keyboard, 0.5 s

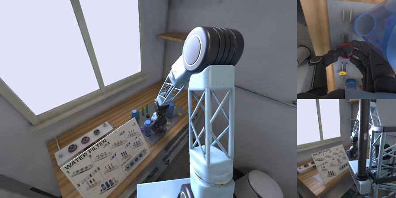R 81 776 548, -1 100 1, -70 -2 71, 31, tips 0 -26 175, 30 21 177, 0 29 179, -30 23 178. Base. Camera 1637, 0 64 77, 100 0 0

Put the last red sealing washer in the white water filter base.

> d1 r36 x15 thumb 0 -3 1 index 0 2 0 middle 0 2 0 ring 0 1 0
